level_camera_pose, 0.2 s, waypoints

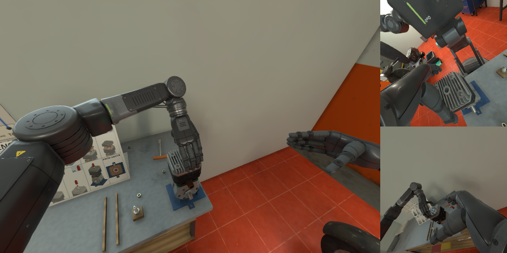R 302 269 252, -97 17 -14, -14 6 99, 96, tips 15 -12 123, 21 106 124, 4 106 125, -13 107 122, -28 104 102. L -29 384 343, 2 100 2, -38 -1 92, 96, tips 15 20 118, 21 -114 119, 4 -114 121, -13 -115 117, -28 -112 97. Base. Camera 640, 0 61 79, 100 0 0
R575567313403517486486506599096t500500500i500500500m500500500r500500500l500500500 L493596336502600502462499592096t500500500i500500500m500500500r500500500l500500500 B500500500

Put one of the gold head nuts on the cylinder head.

L493588336i500499500
